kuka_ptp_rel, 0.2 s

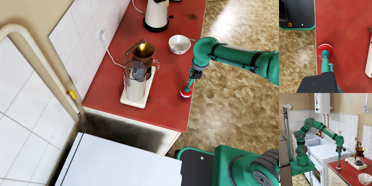R joints 46 -1 32 93 -162 -67 53, 390 -336 62, -1 1 -100, 99 17 0, 40. Torso joints 507. Camera 523 209 900, 11 -48 -87, -96 -26 3

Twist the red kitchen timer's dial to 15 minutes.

PTP_REL {A1 0.02, A2 0.08, A3 0.23, A4 0.13, A5 -0.17, A6 0.53, A7 -0.19}
GRIP(0.0)
